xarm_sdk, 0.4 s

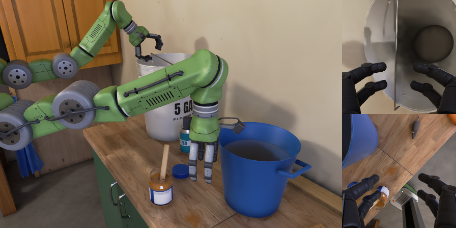R 575 -552 234, 0 0 -100, -75 -66 0, 74, tips 18 -45 146, 18 45 146, -18 45 146, -18 -45 146. L 802 93 398, 63 -11 -77, -76 13 -64, 44, tips 18 31 132, 18 -29 132, -18 -29 132, -18 29 132. Camera 211 -991 634, 48 78 -40, 84 -54 -3
right.set_servo_cartesian([575.0, -552.5, 234.4, 180.0, -0.1, -49.0])
right.set_gripper_position(500)
right.move_thumb(18.4, -45.2, 146.4)
right.move_index(18.4, 44.9, 146.2)
right.move_middle(-18.4, 45.0, 146.4)
right.move_ring(-18.4, -45.3, 146.5)
left.set_servo_cartesian([801.8, 93.4, 398.4, -140.0, -0.1, -99.7])
left.set_gripper_position(297)
left.move_thumb(18.4, 30.8, 131.9)
left.move_index(18.4, -29.3, 131.6)
left.move_middle(-18.4, -29.1, 132.0)
left.move_ring(-18.4, 29.3, 131.7)

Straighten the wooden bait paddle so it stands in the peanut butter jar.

right.set_servo_cartesian([574.8, -552.3, 234.6, 180.0, -0.1, -49.0])
right.set_gripper_position(501)
right.move_thumb(18.2, -45.9, 146.3)
right.move_index(18.4, 45.2, 146.1)
right.move_middle(-18.4, 45.3, 146.4)
right.move_ring(-18.4, -45.9, 146.5)
left.set_servo_cartesian([752.7, 101.9, 431.0, -140.3, -0.1, -99.6])
left.set_gripper_position(371)
left.move_thumb(18.4, 34.5, 134.2)
left.move_index(18.4, -35.1, 135.1)
left.move_middle(-18.4, -35.5, 135.5)
left.move_ring(-18.4, 35.5, 135.3)
